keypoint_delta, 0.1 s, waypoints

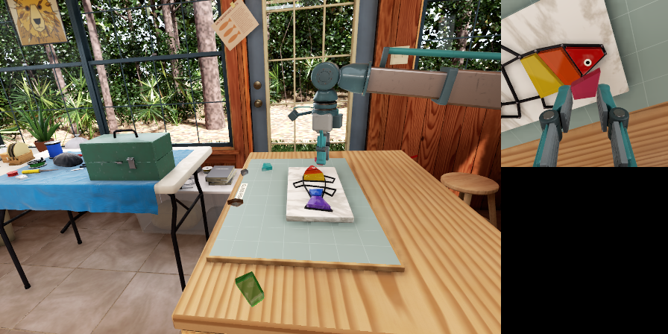R 197 267 750, 0 100 0, 47 0 88, 27. Base. Camera 346, -2 36 93, 100 6 0

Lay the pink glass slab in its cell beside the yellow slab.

R508505460501499508500500491 B500500500
